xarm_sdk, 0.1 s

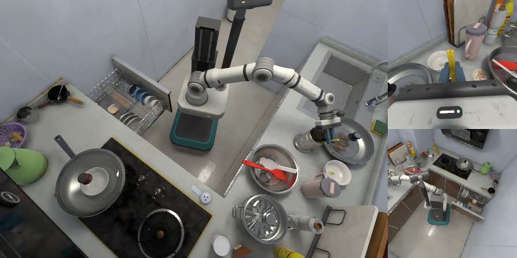R 302 773 1000, 82 39 -42, 43 -90 0, 13. Base. Camera 775 102 1857, -40 -6 -92, -22 98 3
arm.set_servo_cartesian([301.5, 773.5, 1000.1, -179.9, -65.0, 25.2])
arm.set_gripper_position(100)
base.move(0.0, 0.0, 0.0)

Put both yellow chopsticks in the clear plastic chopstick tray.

arm.set_servo_cartesian([300.3, 767.3, 1035.9, -179.6, -65.0, 25.0])
arm.set_gripper_position(73)
base.move(-0.1, 0.0, 0.0)
